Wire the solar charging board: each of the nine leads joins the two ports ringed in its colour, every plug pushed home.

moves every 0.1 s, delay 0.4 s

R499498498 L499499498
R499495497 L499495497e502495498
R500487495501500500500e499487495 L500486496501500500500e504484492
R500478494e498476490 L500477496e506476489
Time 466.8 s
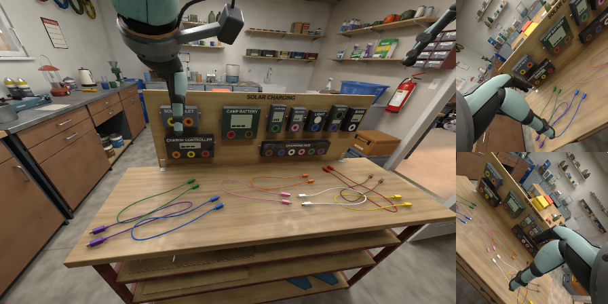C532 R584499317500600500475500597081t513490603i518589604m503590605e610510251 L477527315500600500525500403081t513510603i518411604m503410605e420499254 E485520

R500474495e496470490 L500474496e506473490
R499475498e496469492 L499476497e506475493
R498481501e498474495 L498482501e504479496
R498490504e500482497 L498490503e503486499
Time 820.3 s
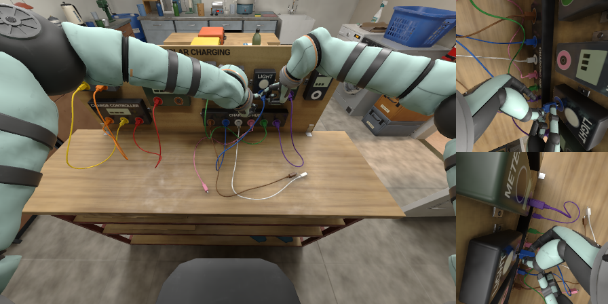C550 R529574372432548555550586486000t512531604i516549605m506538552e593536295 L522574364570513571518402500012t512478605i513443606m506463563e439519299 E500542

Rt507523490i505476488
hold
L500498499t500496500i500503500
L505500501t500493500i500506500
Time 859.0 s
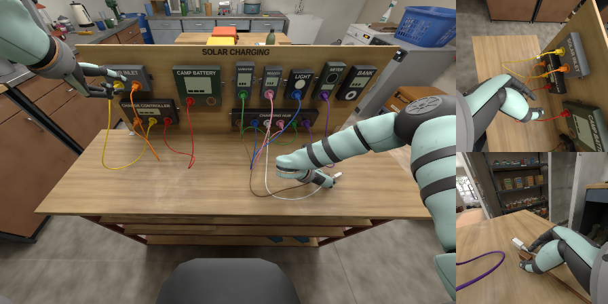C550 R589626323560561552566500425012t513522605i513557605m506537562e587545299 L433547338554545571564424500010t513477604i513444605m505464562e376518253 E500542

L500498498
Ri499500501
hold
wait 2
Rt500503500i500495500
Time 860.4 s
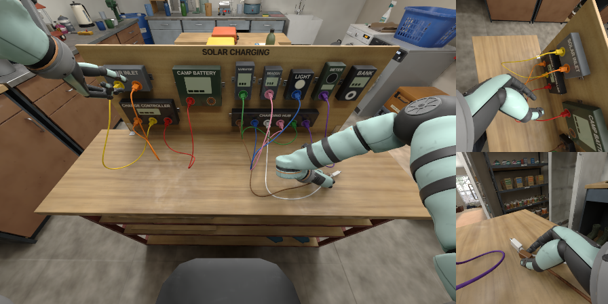C550 R589626323559561552566500425004t513526605i513550606m506537562e587545300 L433547338554545570564424500010t513477604i513444605m505464562e376518253 E500542

R496492495m500500497
R490486490m500500497
R485480486
R482475483m500500497
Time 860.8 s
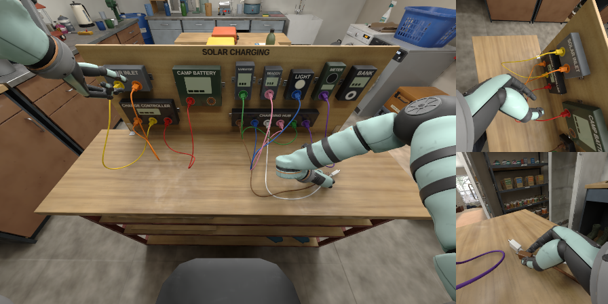C550 R589626323559561552566500425001t512529604i514547606m506537560e587545299 L433547337554545570564424500010t513477604i513444605m505464562e376518253 E500542

R485467486
R490460491
R494457494m500500498e504469491
R496459495
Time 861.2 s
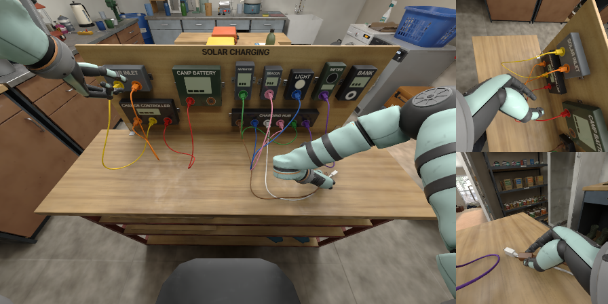C550 R584620318559562552566500425000t508530604i514546606m506537557e585540299 L433546337554545571564424500010t513477604i513444605m505464562e376518253 E500542

R499474497
hold
R501498499
hold
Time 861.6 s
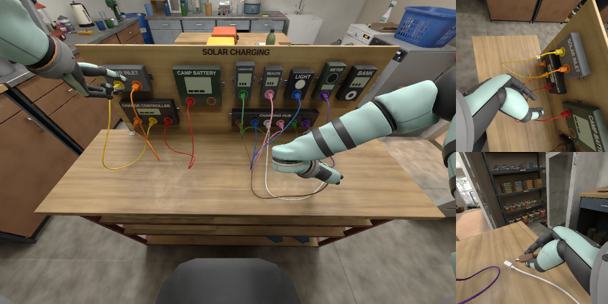C550 R580603315559562552566501425000t503530603i515544606m506537554e585528297 L433547337554545570564423500010t513477604i513444605m505464562e376518253 E500542

hold
hold
R494514506
R487530514
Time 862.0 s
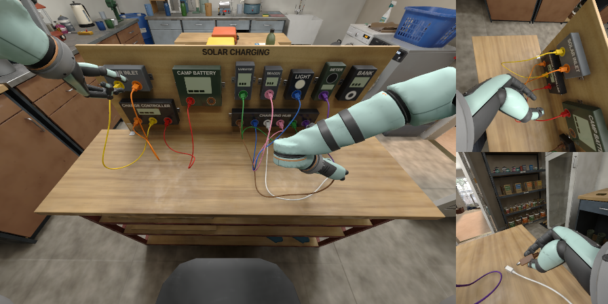C550 R580599314559562552566500425000t500532602i515541605m506537554e586523295 L433547338554545570564424500010t513477604i513444605m505464562e376518253 E500542

R485536517
R487535516
R491532510
R496529503
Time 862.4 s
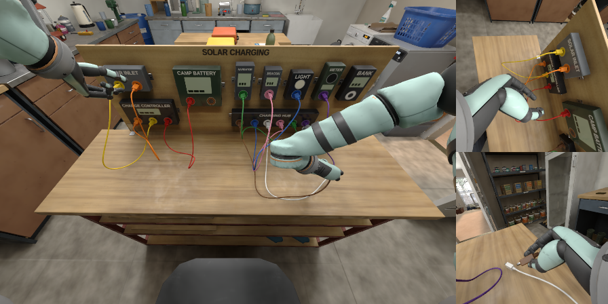C550 R578603317560561552566500425000t500532602i515541604m506537554e584526297 L433546338554545571564424499010t513477604i513444605m505464562e376518253 E500542

R499523499
R500517499
R501509499
hold
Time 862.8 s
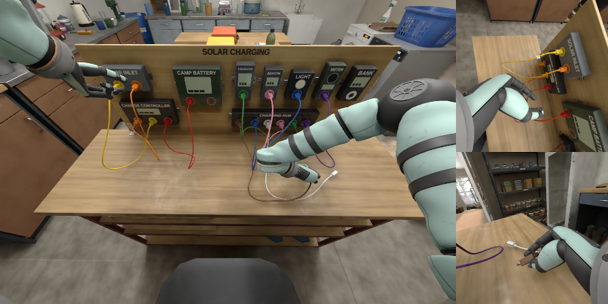C550 R573620322560561552565500424000t500532602i515541604m506537554e576542303 L433547337554545570564423500010t513477604i513444605m505464562e376518253 E500542

hold
hold
Rt514524490m500501499
Rt513515495i501487493m500500501
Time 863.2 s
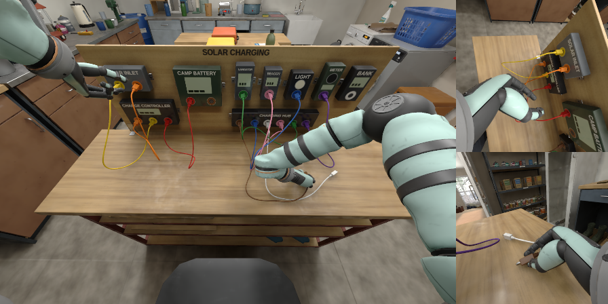C550 R573625323560561552566500425000t501532602i515541605m506537554e575546304 L433547338554545571564423499010t513477604i513444605m505464562e376518253 E500542

Rt512496501i499508500m500500505
Rt510483502i498522501m500499507
Rt510480502i497523500
Rt507482501i496520499m500500505
